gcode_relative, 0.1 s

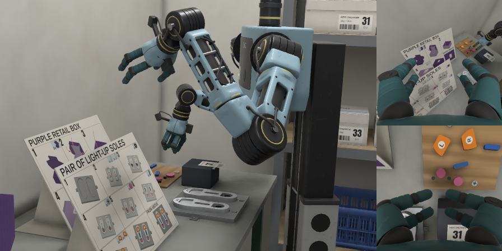R 318 -314 118, 22 -8 -97, -34 -94 0, 20, tips 19 -18 109, 19 18 109, -19 18 109, -19 -18 109. L 412 199 454, 44 -69 -57, -85 -53 0, 85, tips 19 51 131, 19 -51 131, -19 -51 131, -19 51 131. Base. Camera 383 1580 592, -7 -98 -19, -100 6 3

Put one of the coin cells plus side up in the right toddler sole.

T1 G91 G1 X1.4 Y-17.1 Z-13.4 A0.5 B1.1 C-0.3 S19.9
T2 G91 G1 X0.0 Y0.0 Z0.0 A0.0 B0.0 C0.0 S85.7
